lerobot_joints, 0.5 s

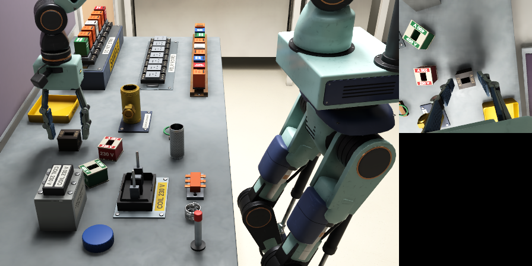R joints 15 59 16 76 -19 48 -72, 627 -52 837, 0 0 -100, 98 -20 0, 68. Torso joints 399. Base. Camera 527 1031 1451, -17 -84 -51, -98 20 0
{"j1.pos": 14.8, "j2.pos": 59.4, "j3.pos": 16.3, "j4.pos": 75.5, "j5.pos": -19.0, "j6.pos": 48.0, "j7.pos": -72.0, "grip.pos": 49, "t1.pos": 398.7, "forward.pos": 0.0, "left.pos": 0.0, "turn_left.pos": 0.0}

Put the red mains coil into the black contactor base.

{"j1.pos": 17.2, "j2.pos": 54.2, "j3.pos": 20.6, "j4.pos": 77.8, "j5.pos": -21.2, "j6.pos": 52.3, "j7.pos": -84.3, "grip.pos": 49, "t1.pos": 398.8, "forward.pos": 0.0, "left.pos": 0.0, "turn_left.pos": 0.0}
